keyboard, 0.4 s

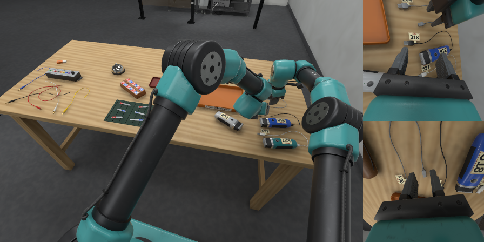R 459 649 708, 16 98 10, 9 9 -99, 30. L 355 617 606, 57 63 52, 81 -35 -47, 64. Camera 718, 0 76 66, 100 0 0

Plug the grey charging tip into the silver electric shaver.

R> a3 f15 w3 L> a48 r3 w5 k6 q25
